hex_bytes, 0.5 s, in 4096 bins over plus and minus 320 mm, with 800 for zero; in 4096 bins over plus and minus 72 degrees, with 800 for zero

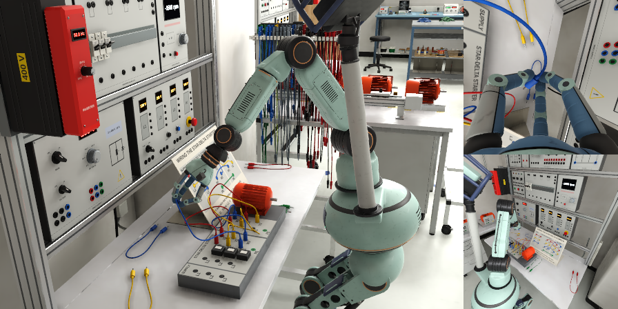R -193 661 1339, -66 72 -22, -69 -47 55, 5, tips 0 -21 146, 5 0 147, -5 2 148. Base. Camera 881, -1 36 93, 100 3 0

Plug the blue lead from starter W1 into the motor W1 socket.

7FE7C86195687B0B98DF2800800800800800800800800800800800800
